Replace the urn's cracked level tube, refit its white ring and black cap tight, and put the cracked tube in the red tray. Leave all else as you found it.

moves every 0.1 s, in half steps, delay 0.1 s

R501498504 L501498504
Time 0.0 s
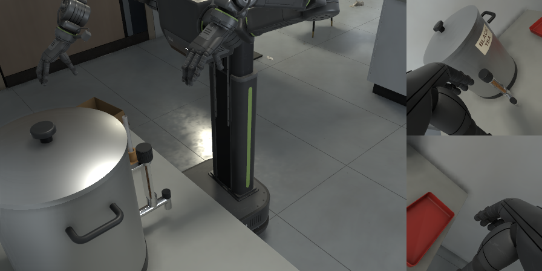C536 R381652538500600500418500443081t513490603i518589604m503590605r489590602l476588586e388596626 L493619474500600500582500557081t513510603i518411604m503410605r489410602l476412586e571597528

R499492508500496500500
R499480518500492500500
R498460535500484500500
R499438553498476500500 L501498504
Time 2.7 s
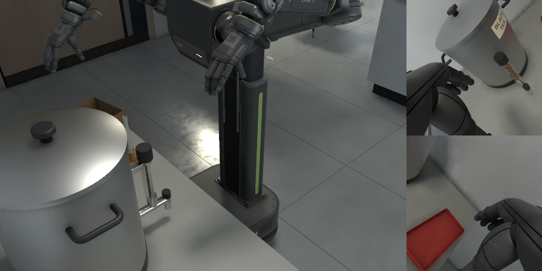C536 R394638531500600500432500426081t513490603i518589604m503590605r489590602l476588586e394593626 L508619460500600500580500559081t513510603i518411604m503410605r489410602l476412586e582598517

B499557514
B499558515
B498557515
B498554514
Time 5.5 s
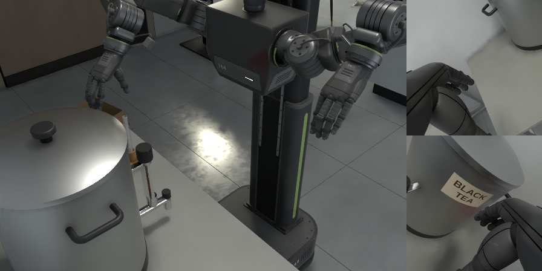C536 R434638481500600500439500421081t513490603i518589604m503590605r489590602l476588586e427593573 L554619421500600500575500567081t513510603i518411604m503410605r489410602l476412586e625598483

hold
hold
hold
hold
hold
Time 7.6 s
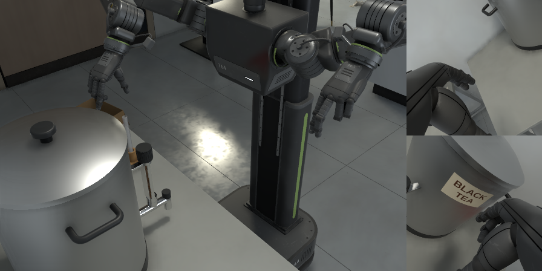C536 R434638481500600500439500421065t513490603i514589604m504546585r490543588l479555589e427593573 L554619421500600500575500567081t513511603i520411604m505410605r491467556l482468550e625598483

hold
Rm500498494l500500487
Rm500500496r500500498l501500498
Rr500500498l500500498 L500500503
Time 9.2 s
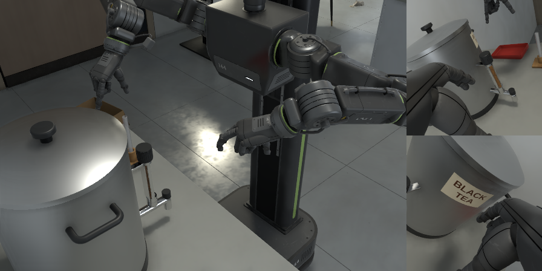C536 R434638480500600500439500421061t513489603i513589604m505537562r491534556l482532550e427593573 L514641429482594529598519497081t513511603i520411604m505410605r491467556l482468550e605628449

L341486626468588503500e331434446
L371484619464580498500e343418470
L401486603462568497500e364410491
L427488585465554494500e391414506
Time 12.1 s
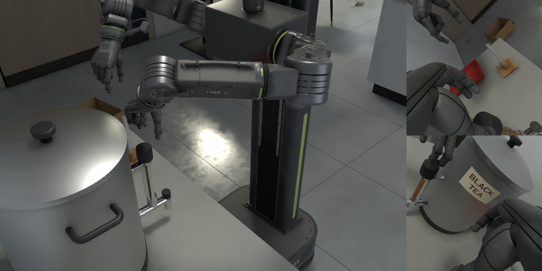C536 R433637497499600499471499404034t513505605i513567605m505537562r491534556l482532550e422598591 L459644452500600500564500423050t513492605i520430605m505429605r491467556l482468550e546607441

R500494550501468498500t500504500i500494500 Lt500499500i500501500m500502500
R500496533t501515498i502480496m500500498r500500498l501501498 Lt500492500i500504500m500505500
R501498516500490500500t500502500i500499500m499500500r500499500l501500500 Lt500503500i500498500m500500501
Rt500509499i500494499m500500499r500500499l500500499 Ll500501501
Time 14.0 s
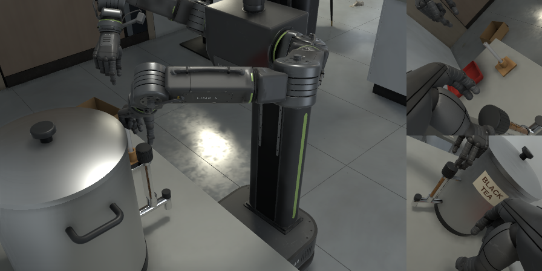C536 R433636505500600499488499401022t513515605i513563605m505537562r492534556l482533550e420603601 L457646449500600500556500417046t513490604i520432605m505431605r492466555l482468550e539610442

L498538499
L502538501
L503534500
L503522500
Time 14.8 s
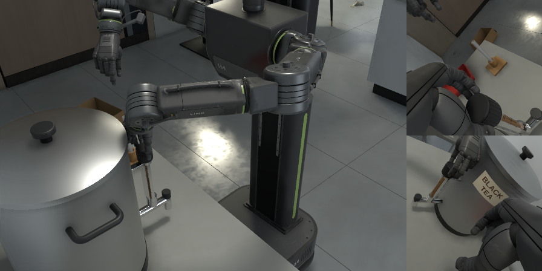C536 R433636505500600499488499401022t513515605i513563605m505537562r492534556l482533550e420604601 L456655449500600500547500412046t513490604i520432605m505431605r492466555l482468550e536613442

Li500505500m500505500
Lt500495500i500505500m500505500
L502500501t500496500i500504500m500505500
Lt500499500i500504500m500505500
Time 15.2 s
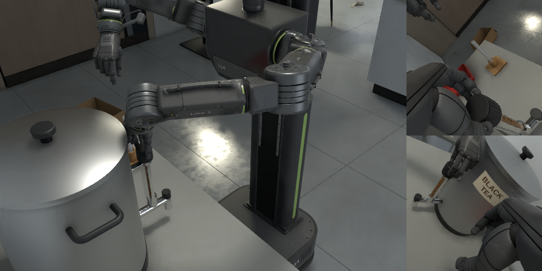C536 R433636505500600499488499401022t513515605i513563605m505537562r492534556l482533550e420604601 L456655449500600500547500412036t513485604i520437605m505436605r492466555l482468550e536613442

Lt500501500i500499500m500501500
Lt501488498i500505499m500505498l500499499
Lt502475493i499511498m500510496r500500497l500500498
Lt503467488i498516496m500515494l501500498
L502498501500496500500t503469489l501500498
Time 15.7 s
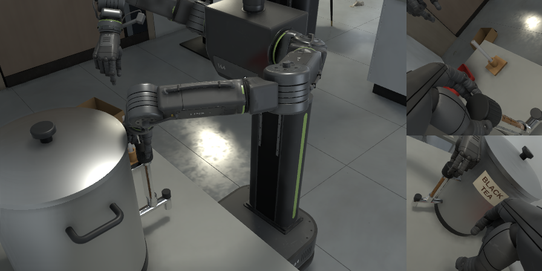C536 R433636505500600499488499401022t513515605i513563605m505537562r492534556l482533550e420604601 L456655449500600500547500412031t513482604i520439605m505439605r492466554l482467549e536613442

L502500501500480500500t503469488i498517495m499516494r500500498l501500498
L503500502500458500500r500500498
L502500501499420502500r500500498l500500498e561474488
L502500501499388502500
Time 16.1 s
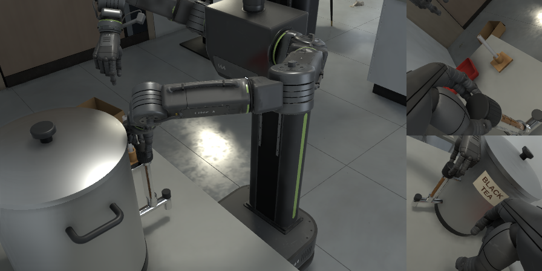C536 R433636505500600499488499401022t513515605i513563605m505537562r492534556l482533550e420604601 L456655449500600500556500417030t513482604i520439605m505440605r492466551l483467547e539613441

L502500501499368502500m500515495r500500498l500500498e573424509
L502500501502362504500
L500500503502362504500e514372558
L502500504502366504500r500499498l500499499
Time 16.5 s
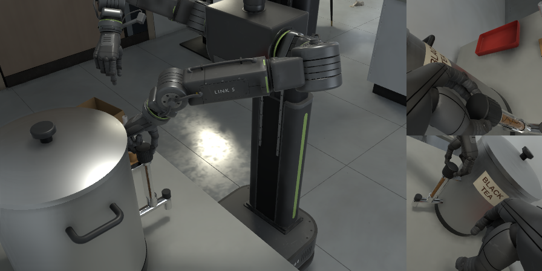C536 R433636505500600499488499401022t513515605i513563605m505537562r492534556l482533550e420604601 L456655448501600499598499482030t513482604i520439605m505440605r492466549l482467545e550602442

L503500502502366501500e460392577
L502500501500366503500e449446552
L500500500499360502500e435490527
L500500500498358503500t507469489i498516496m500516494r500499499l500499499
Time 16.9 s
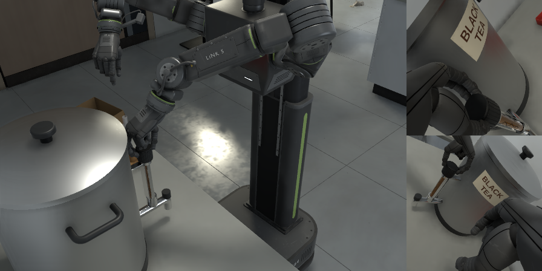C536 R433636505500600499488499401022t513515605i513563605m505537562r492534556l482533550e420604601 L456655449501600501583498555030t510482604i520440605m505439605r492465548l482466544e547583453

L500500500498354503500
L500500500497354500500t506471490i498514496m500514495
L500500503497372500500t501486497i499506499m500506499
L500500503498400499500t498499500i500499500m500499500r500501501l500501501e418504553
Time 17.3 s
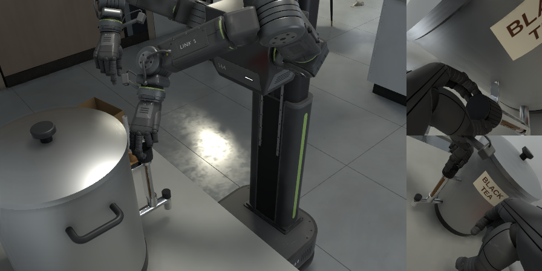C536 R433636505500600499488499401022t513515605i513563605m505537562r492534556l482533550e420603601 L456654448499600501516500599030t512483604i520440605m505441605r492464547l482465543e533583460

L500500503498450499500t499500500i500498500m500498500
L502500504500500497500t501501500i500498500m500498500
L503500502501554498500t502501500i500497500m500498500e534490485
L503500502500598500500t502503499i500496500m500496500
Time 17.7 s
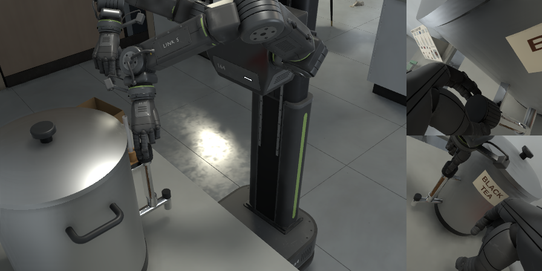C536 R433636505500600499488499401022t513515605i513563605m505537562r492534556l482533550e420604601 L455655449500600500491500600035t510485604i520438605m505437605r492465548l481466544e524583466

L503500502500626500500t502509500i500492500m500491500r500500502l500500502e599532414
L503500502500640500500t501507500i500494500m500494500r500501505l500500503
L506498499500644500500t501504500i500497500m500497500
L504498498499644502500t501500500r500500502l501502503
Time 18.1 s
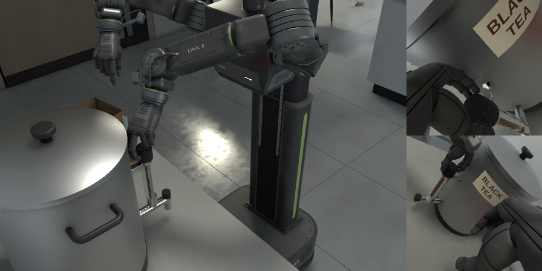C536 R433636505500600499488499401022t513515605i513563605m505537562r492534556l482533550e420603601 L455655449501600500558499582049t512492604i520431605m505430605r492466551l481466546e537585455

L503496500500644503500t500499500r500500503l501501503
L503496500500644503500
L501496496500644503500
L501498496502644504500t500499500l500500501
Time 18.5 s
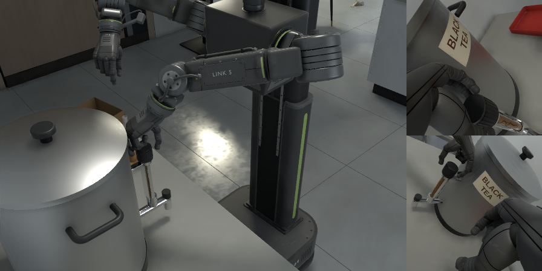C536 R433636505500600499488499401022t513515605i513563605m505537562r492534556l482533550e420603601 L456655449502600500599498512048t512491604i520431605m505430605r492466554l482467549e551597444

L501498496502644504500
L501498498505644504500t500498500i500501500m500501500r500500501e430566497
L500498503505628504500t500495500i500505500m500505500
L501496506505602504500t500495500
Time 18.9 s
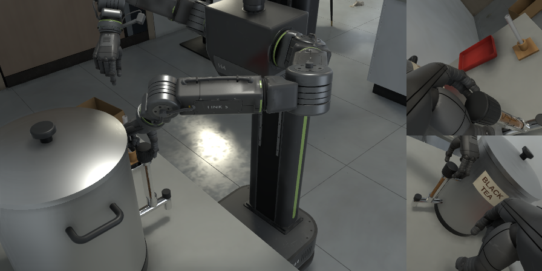C536 R433636504500600499488499401022t513515605i513563605m505537562r492534556l482533550e420603601 L456655448502600499577498436046t512490604i520431605m505431605r492466555l482468550e547612439

L501498506503552502500t500495500i500505500m500505500
L502498504500500500500t500496500i500505500m500505500
L503498502500444500500t500496500m500505500e543480492
L504498501499400502500t500501500i500505500m500505500
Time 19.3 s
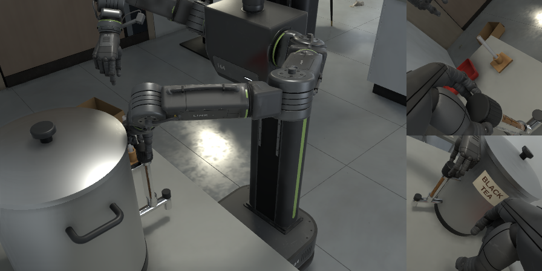C536 R433636505500600499488499401022t513515605i513563605m505537562r492534556l482533550e420603601 L455655449500600500558500418035t512485604i520438605m505438605r492466556l482468550e539616441

L504498501499374502500i500499500m500505500
L503498502500362503500t501492499i499504500m500504499r500500499e563420512
L503498502502358504500t502478495i498510498m499510496r500500498l500499498
L503498502502356504500t503468490i498516496m499515494r500500497l501500498e506398542
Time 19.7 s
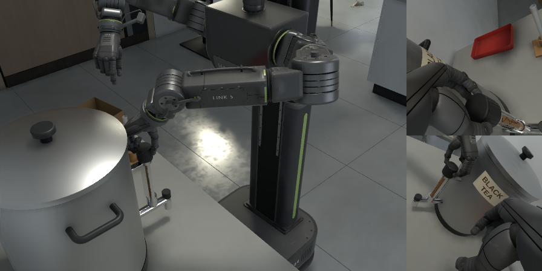C536 R433636505500600499488499401022t513515605i513563605m505537562r492534556l482533550e420604601 L455655449502600499597498476033t512484604i520439605m506439606r492466555l482468550e550607440

L503496502499356504500m499515494l501500498e480428537
L502496501499356504500t504469489i498517495m500517493r500500498l501500498
L500496500498356503500m500518493r500500498
L500496500498354503500r500500498l500500498e404452558
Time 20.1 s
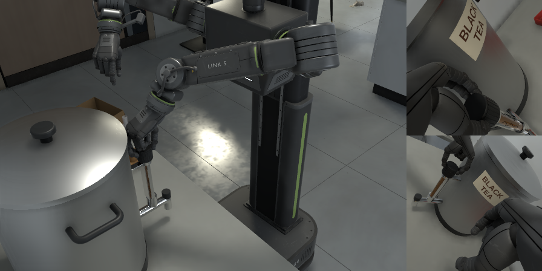C536 R433636505500600500488500401022t513515605i513563605m505537562r492534556l482533550e420604601 L456655449502600501584498555030t511482604i520439605m505439605r492466552l483467547e549594446

L502496501496354502500r500500498l500500498e388450576
L502496501496354502500e380448597
L502496501496374499500r500500498l500500498e393466590
L502496501496400499500e415484574
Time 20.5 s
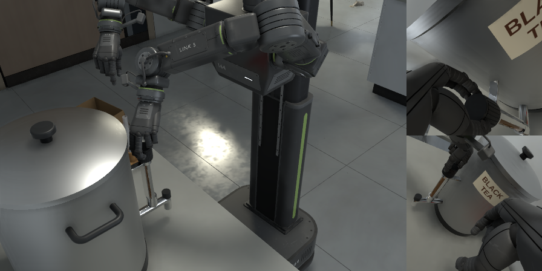C536 R433636505500600499488499401022t513515605i513563605m505537562r492534556l482533550e420603601 L456655449500600501516499599030t511483604i520440605m505440605r492467550l483467545e533585457

L502496501497436500500
L502496501497466500500t505468488r499499499l500499499
hold
hold
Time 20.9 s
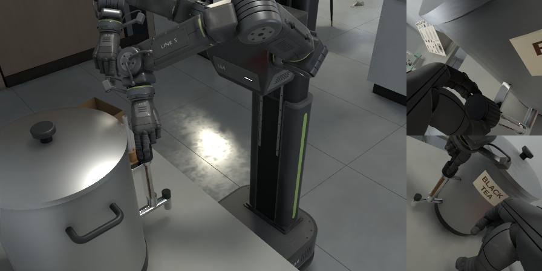C536 R433636505500600499488499401022t513515605i513563605m505537562r492534556l482533550e420604601 L456655449499600500481500598030t511483604i520440605m505440605r492466549l482467544e523583466

hold
L503496502501502498500t506471490i498515496m499515494r500499499
L503496502501504498500t503486497i499507499m500507498
L503496502500506500500t500501500i500499500m501500500r500501500
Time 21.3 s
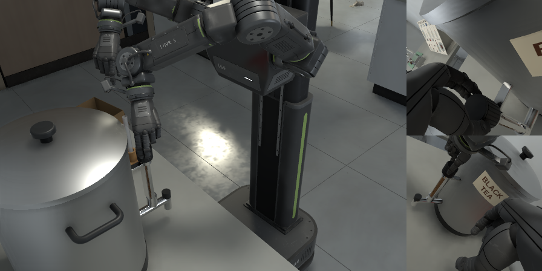C536 R433636505500600499488499401022t513515605i513563605m505537562r492534556l482533550e420604601 L456655449500600500480500598030t511482604i520440605m505440605r491465548l482466543e522583467

L503496502500508500500t499501500m501499500r500501501
L503498502500520500500t499502500i500499500m500499500
L502498501500538500500t499502500i500499500m500498500e523492490
L502498501500572500500t499504500i500497500m500497500
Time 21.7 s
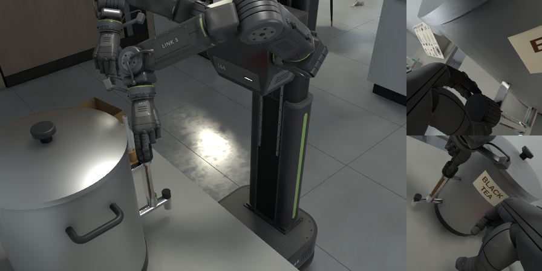C536 R433636505500600499488499401022t513515605i513563605m505537562r492534556l482533550e420604601 L456655449500600500487500599035t511485604i520437606m505437606r492466549l482466543e523583466

L503500502500606500500t500507500i500492500m500492499r500500502l500501503e580506443
L503500502500630500500t501505500i500494500r500499504e602544407
L504500501500640500500m500496500l500499504
L504498498500644503500t501500500m499500500r500501503l500500504
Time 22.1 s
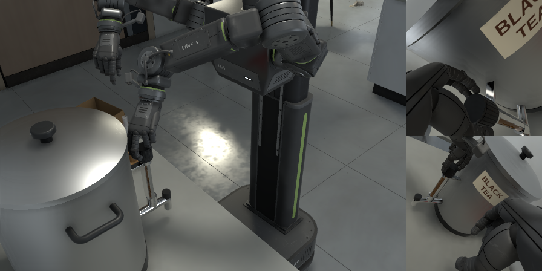C536 R433636505500600499488499401022t513515605i513563605m505537562r492534556l482533550e420604601 L455655449501600500545499589048t511491604i520431606m505430605r492466551l482467546e534583458

L504498498500644503500t501500500m500501500r500501503
L504496498500644503500
L504496498500644503500
L502498497500644503500r500500501
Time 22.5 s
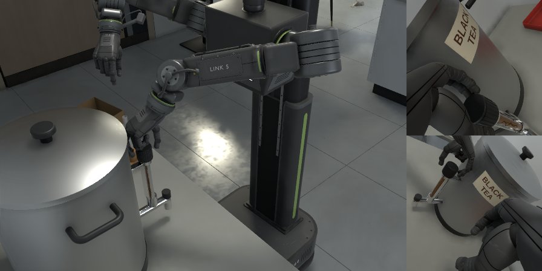C536 R433636505500600499488499401022t513515605i513563605m505537562r492534556l482533550e420604601 L456655449502600500596498526048t512491604i520431606m505430605r492467554l482467549e550595445

L501498496502644504500
L501500498502644504500l501500501e446582485
L502498501505642504500t500497500i500503500m500503500e423556503
L501498506505620504500t500495500i500505500m500505500
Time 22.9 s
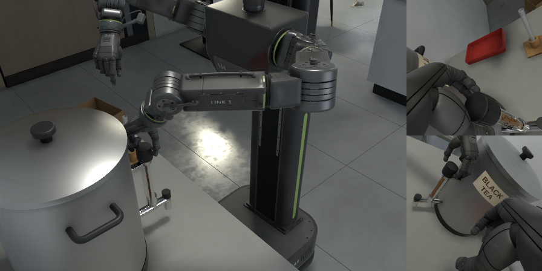C536 R433636505500600499488499401022t513515605i513563605m505537562r492534556l482533550e420604601 L456655448502600498585497447048t512491604i520431606m505431605r492467555l482467550e549611439

L501496506505588504500m500505500
L501498506502536501500t500495500i500505500m500505500
L503500502500484500500t500496500i500506500m500505500
L503498500498430499500t500496500i500506500m500505500e552476491
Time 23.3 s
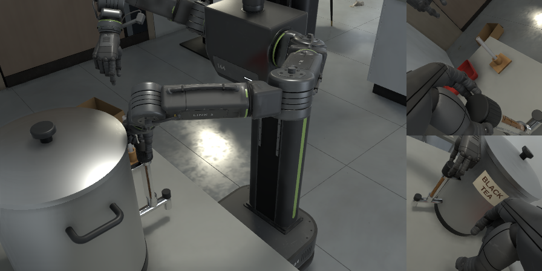C536 R433636505500600499488499401022t513515605i513563605m505537562r492534556l482533550e420604601 L455655449500600500554500416037t512486604i520437606m505437605r492467555l482467550e539615441

L503498500500390500500t500501500i500506500m500505500
L503498502499368502500t501498499i499503499m500502499e576434502
L503498502500360503500t502491499i499505499m500504499r500499499l500500498
L503498502501358506500t502485497i498507498m499507497r500500497e528394536
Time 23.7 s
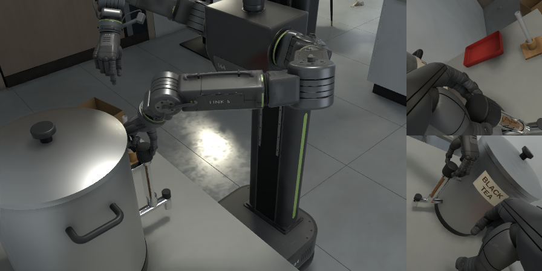C536 R433636505500600499488499401022t513515605i513563605m505537562r492534556l482533550e420603601 L456655449502600499593497462034t512485604i521439606m506438605r492467555l482467550e548610440

L503498502501356506500t502485497i499508498e500406540
L503498502499356504500t501485497i499509498m499509497l501500498e470434537
L502496501499356504500i499510498r500500498
L503496500498354503500t502487498r500500498l501500498
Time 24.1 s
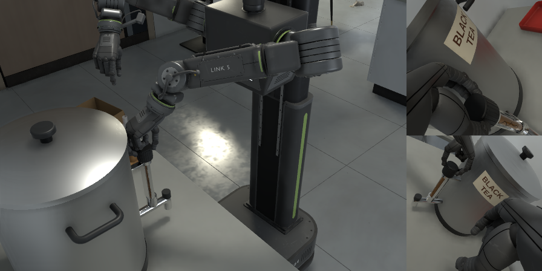C536 R433636505500600500488500401022t513515605i513563605m505537562r492534556l482533550e420603601 L456655449502600501591498542032t511483604i521439605m505438605r492467553l483467548e550595445

L503496500496354502500t503487498r500500498l500500498e399450565
L503498500496354502500e384446585
L503496502494358501500r500500498l500500498e380450600
L503496502496380499500
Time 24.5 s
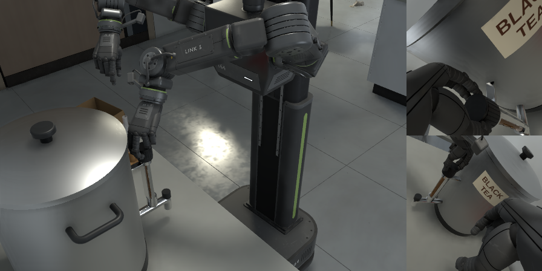C536 R433636505500600500488500401022t513515605i513563605m505537562r492534556l482533550e420603601 L455655449500600502539498592032t511484604i521440605m505439605r492467551l482467546e536587454

L503496502496412499500t501489498i499507499m500506499e425486567
L503498502498466499500t500496500i500502500m500502500r500500501l500500501
L503496502498516499500t500501500i500499500m500499500
L504498501500570500500t501502500i500499500e547488478
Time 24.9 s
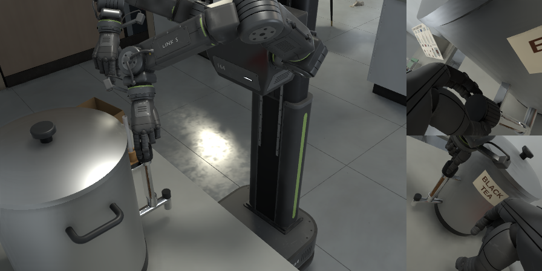C536 R433636505500600499488499401022t513515605i513563605m505537562r492534556l482533550e420603601 L455654449500600500487500599033t511484604i521439606m505438606r492467550l482467545e524583466

L504498501500608500500t500502500i500499500m500499500e580504443
L503500502500632500500t500502500i500498500m500498500e605542406
L503498502500642500500t500505500i500493500m500494500r500500501l500500501
L504498501500644503500i499492499m500493499r500500502
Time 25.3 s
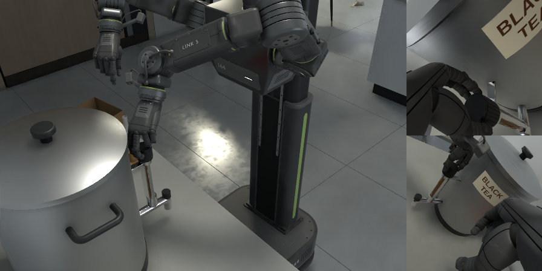C536 R433636505500600499488499401022t513515605i513563605m505537562r492534556l482533550e420603601 L455655449501600500545499589038t511486605i521437606m505435606r492467550l482467546e534583458

L504498498500644503500t501504500i499495500m500495500l500501502
L503498500500644503500m501499500r500500502l501501502
L502498497500644503500
L501496496500644503500i500501500r500500502l500500502
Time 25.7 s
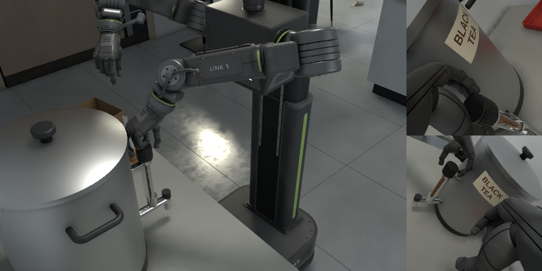C536 R433636505500600499488499401022t513515605i513563605m505537562r492534556l482533550e420603601 L456655449502600500596498526048t512491605i520430606m505430605r492467553l482468548e550595445

L501498496502644504500l500500501
L501498498504644505500l500500501e446582485
L502498501505640504500t500497500i500502500m500503500r499499501l500499501e422558501
L501498506505620504500t500495500i500505500m500505500
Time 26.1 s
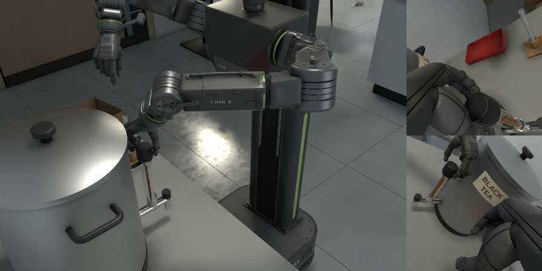C536 R433636505500600499488499401022t513515605i513563605m505537562r492534556l482533550e420603601 L456655448502600499585498447047t512491605i520431606m506431605r492467554l482468549e549610439

L501498506503588502500t500495500m500505500
L501498506502536501500t500495500i500505500m500505500
L503498502500484500500t500496500i500506500m500505500e513492500
L504498501500430500500t500496500i500506500m500505500
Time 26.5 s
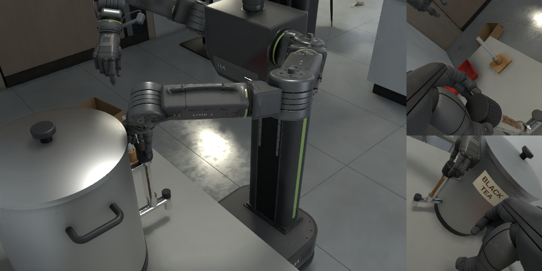C536 R433636505500600499488499401022t513515605i513563605m505537562r492534556l482533550e420603601 L455654449500600500554500416036t512486605i520437606m506437605r491466555l482467550e538616441

L504498501499392502500t500501500i500506500m500505500e576456492
L503498500499368502500t501497499i499503499m500502499
L502498501500358503500t502491498i499505498m499505498r500500499l500500499
L503498502502356504500t502485497i498508498m499507497r500500497l501500498e528394536
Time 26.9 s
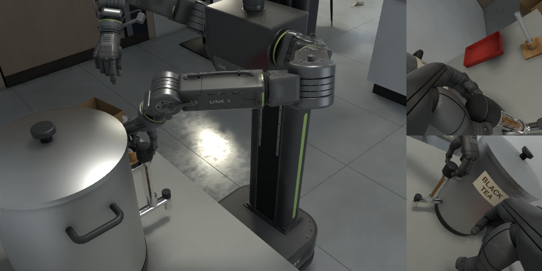C536 R433636505500600499488499401022t513515605i513563605m505537562r492534556l482533550e420603601 L456654449502600499592498462034t512485604i521439606m506439606r491466555l482467550e548609440

L503498502501358506500e499406542
L503496502499358504500t501486497i499509498m500508498l501500498e472434537
L502496501498356503500r500500498l501500498
L502496501498354503500r500500498l500500498
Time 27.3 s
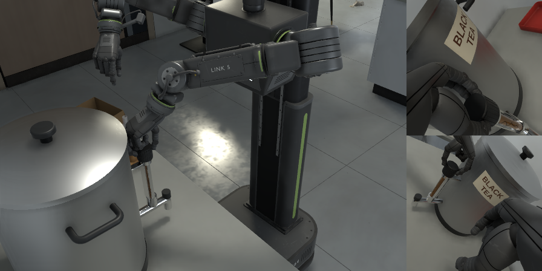C536 R433636505500600500488500401022t513515605i513563605m505537562r492534556l482533550e420604601 L456655449502600501591498542031t511483604i520439605m505438605r491466552l482467548e550595445

L502496501496354502500r500500498l500500498e399450565
L502496501496354502500e385446587
L503496502494358501500t502487498r500500498l500500498e382450601
L503496502496380499500
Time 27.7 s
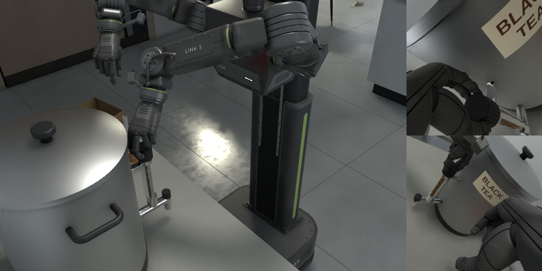C536 R433636505500600500488500401022t513515605i513563605m505537562r492534556l482533550e420603601 L456655449500600502530498595031t511483604i521440605m505439605r492466550l482467546e536586455

L503496502496410499500e422488567
L503496502497446500500r500499499l500499499
hold
hold
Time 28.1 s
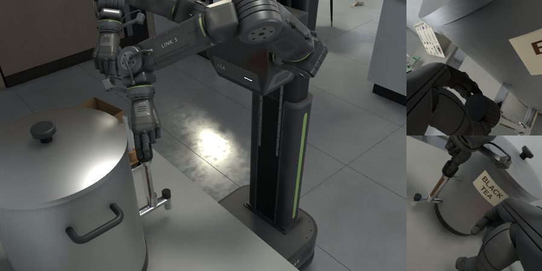C536 R433636505500600499488499401022t513515605i513563605m505537562r492534556l482533550e420604601 L456654449500600500481500598031t511483604i521440605m505439605r492466549l482466544e523583466

L503496502500496500500
Lt503486497r500499499l500499499
hold
hold
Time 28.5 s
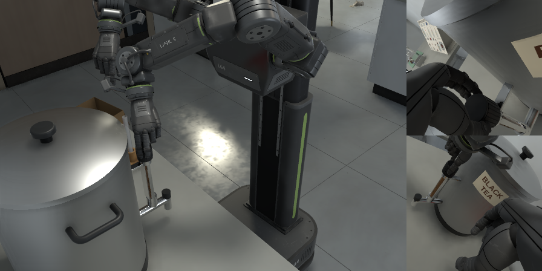C536 R433636505500600499488499401022t513515605i513563605m505537562r492534556l482533550e420604601 L456654449500600500479500598031t511483604i521440605m505439605r492465548l481465543e522583467

L503498502500502500500t501493499i499504499m500504499
L503498502500508500500t499500500i500501500m500501500r500501501l500501501
L502498501500522500500t500501500i500499500m500499500
L502498501500542500500t500502500i500499500m500499500
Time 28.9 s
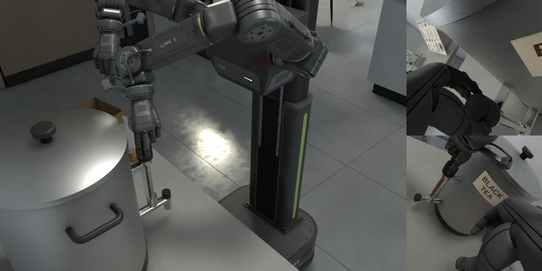C536 R433636505500600499488499401022t513515605i513563605m505537562r492534556l482533550e420604601 L456654449500600500481500598033t512484604i521438605m505438606r492465548l481465543e522583467

L503498500500576500500t500502500i500498500m500498500e552490471
L503498502500610500500t499503500i500498500m500497500e580504443
L503500502500632500500t500506500i500494500m500493499r500500502l501500501e604540408
L504498501500640500500t501505500i499494500m500495499
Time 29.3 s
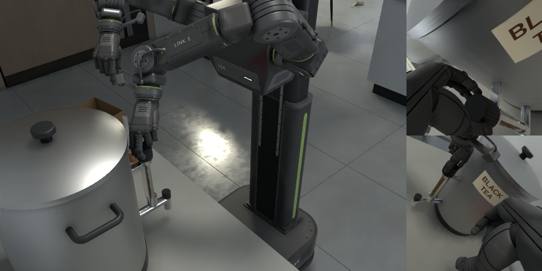C536 R433636505500600499488499401022t513515605i513563605m505537562r492534556l482533550e420604601 L455654449501600501527499596038t511487604i521436605m505435606r492466548l481466544e530581462

L506498499499642502500t501503500r500500504l501501504
L504498498500644503500
L504498498500644503500
L502498497500644503500r500500502l500500502
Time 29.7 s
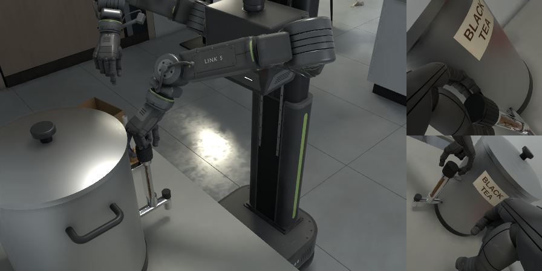C536 R433636505500600499488499401022t513515605i513563605m505537562r492534556l482533550e420603601 L456654449502600500589498546047t512490604i520431605m505431605r492466552l482467547e547591448

L502498497502644504500
L501498496502644504500r500500502
L501498498505644504500l500500501e446582485
L502498501505642504500t500497500i500503500m500502500e419558502
